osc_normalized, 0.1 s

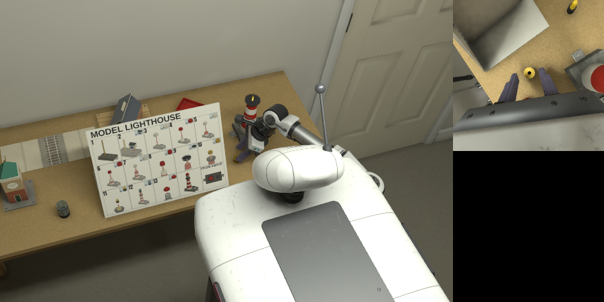R 652 -118 46, 16 40 -90, 93 -37 0, 43. Base. Camera -363 426 1548, 55 -27 -79, -35 -94 7

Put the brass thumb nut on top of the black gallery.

[0.002, 0.009, -0.046, 0.000, 0.000, 0.000, 0.22, 0.000, 0.000, 0.000]
